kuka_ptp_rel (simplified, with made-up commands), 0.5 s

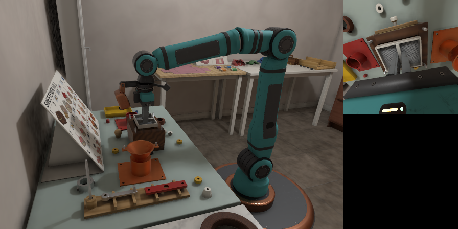R joints 15 -3 106 0 77 -4, 602 -149 112, 0 -1 -100, 19 98 -1, 7. Base. Camera 957 651 506, -47 -79 -39, -87 50 4

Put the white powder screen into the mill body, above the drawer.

PTP_REL {A1 -0.02, A2 0.10, A3 0.39, A4 0.00, A5 -0.48, A6 0.02}
GRIP(0.2)
